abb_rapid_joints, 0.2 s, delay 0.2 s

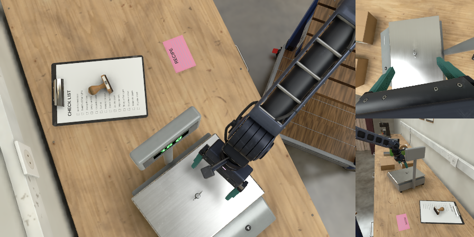R joints -66 32 5 82 -4 41 3, 457 751 1122, 15 39 -91, 93 -36 0, 110. Camera 510 882 2115, 9 -24 -97, -92 -38 1
MoveAbsJ [-66.0,31.6,4.6,82.5,-3.7,41.0,2.5], vmax, fine, tool0;
g_MoveTo 109.9;

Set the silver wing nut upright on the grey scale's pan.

MoveAbsJ [-65.9,30.5,4.7,82.5,-3.6,42.2,2.5], vmax, fine, tool0;
